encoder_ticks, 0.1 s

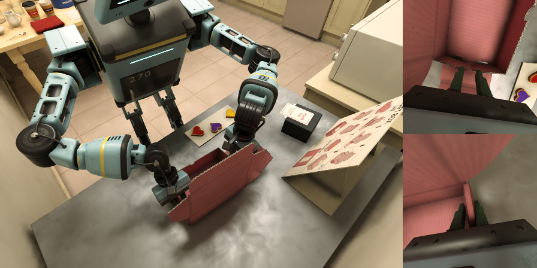R joints 111 34 -96 96 51 -65 69, 636 -152 833, 55 4 -83, 7 -100 -1, 21. L joints 109 22 -78 79 83 -88 -32, 586 86 875, 1 -15 -99, -100 -5 -1, 27. Torso joints 376. Base. Camera 913 -232 1555, -55 31 -77, 52 85 -3
3311,2440,957,3142,2625,1310,2829,21,3288,2301,1156,2946,2996,1043,1686,27,376,0,0,2048

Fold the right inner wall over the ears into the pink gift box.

3313,2438,955,3140,2622,1306,2826,17,3285,2299,1153,2942,2994,1044,1683,27,376,0,0,2048
